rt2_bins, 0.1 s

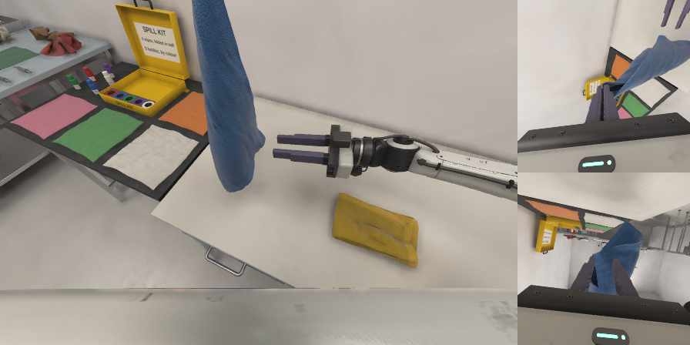R 475 -55 1002, 26 95 -17, -96 27 0, 40. L 468 53 1378, 76 17 -63, -64 0 -77, 3. Base. Head 0 54. Camera 143 0 1351, 58 0 -81, 0 -100 0

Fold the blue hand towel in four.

0 128 128 128 128 128 128 175 128 128 128 128 128 128 255 128 128 128 128 128
